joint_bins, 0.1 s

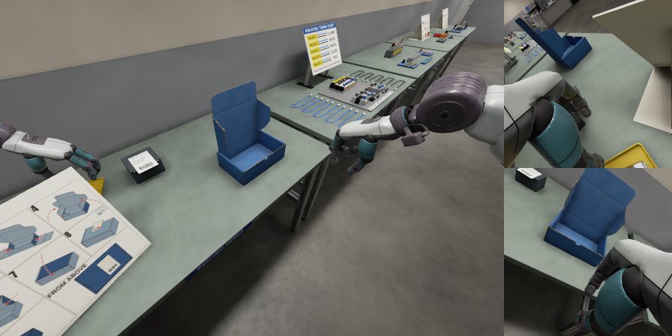R joints 110 76 -85 126 81 -56 15, 603 -268 210, -1 0 -100, 80 60 -1, 16, tips 21 33 153, 23 83 155, 9 55 93. L joints 111 84 -93 91 125 -68 -72, 609 553 148, 1 -1 -100, -36 93 -1, 66, tips 22 -16 153, 30 -102 154, 6 -103 154. Torso joints 472. Base. Camera 202 0 587, 72 0 -70, 0 -100 0

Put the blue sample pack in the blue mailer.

128 128 128 128 128 128 128 33 128 128 128 128 128 128 128 128 128 125 130 128 123 131 124 116 149 128 128 128 128 128 128 128 128 128 128 128 128 128
